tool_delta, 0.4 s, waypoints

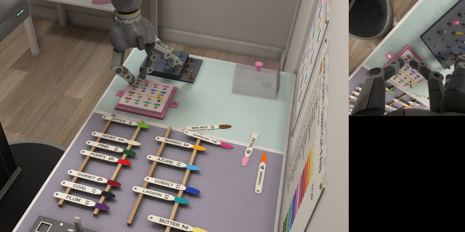R -86 686 907, 7 100 4, 88 -8 48, 12, tips 0 -19 177, 30 119 162, 0 16 178, -30 119 162. Base. Camera 739, 2 68 73, 100 -3 0

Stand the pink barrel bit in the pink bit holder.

R500501494500500500501t500500499i500505496m500500500r500505496
